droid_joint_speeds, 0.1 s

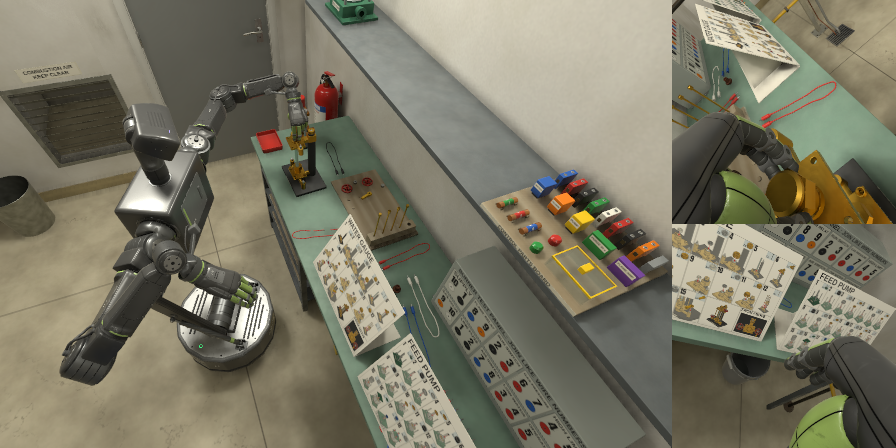R joints 28 94 17 137 -81 93 -132, 303 -314 1205, -1 0 -100, 100 1 -1, 96, tips 15 -12 123, 21 106 124, 4 106 125, -13 107 122, -28 104 102. L joints 71 90 -58 80 124 -94 -73, 360 504 1103, 0 0 -100, -37 93 0, 32, tips 17 -22 124, 24 -69 126, 6 -69 125, -10 -43 56, -22 -42 51. Torso joints 469. Base. Camera 585 -732 2114, -1 60 -80, 100 7 4

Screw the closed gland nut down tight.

[0.00, 0.00, 0.00, 0.00, 0.00, 0.00, 0.00, 0.00, 0.000, 0.000, 0.000, 0.000, 0.000, 0.000, 0.000, 0.000, 0.000, 0.000, 0.000, 0.000, 0.000, 0.000, 0.000, 0.00, 0.00, 0.00, 0.00, 0.00, 0.00, 0.00, 0.80, 0.010, 0.101, 0.020, 0.010, -0.061, 0.010, 0.001, -0.051, 0.010, 0.000, 0.000, 0.000, 0.000, 0.000, 0.000, 0.000, 0.000, 0.000, 0.00]
